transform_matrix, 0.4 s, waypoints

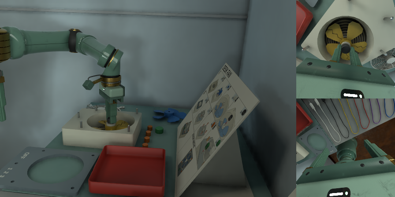R 440 -86 1014, 0 0 -100, 0 -100 0, 110. L 438 396 849, 0 0 -100, -77 64 0, 27. Base. Camera 861 -352 1205, -34 89 -31, 93 37 3
right matrix: 1.000 0.000 -0.001 0.440 0.000 -1.000 -0.001 -0.086 -0.001 0.001 -1.000 1.014; gripper: 0.110
left matrix: -0.643 -0.765 -0.001 0.438 -0.765 0.643 0.003 0.396 -0.001 0.003 -1.000 0.849; gripper: 0.027
base: 0.000 0.000 0.000

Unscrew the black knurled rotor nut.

right matrix: 1.000 0.000 -0.001 0.441 0.000 -1.000 0.000 -0.087 -0.001 0.000 -1.000 1.014
left matrix: 0.267 -0.964 -0.004 0.441 -0.964 -0.267 0.000 0.396 -0.001 0.003 -1.000 0.850; gripper: 0.000
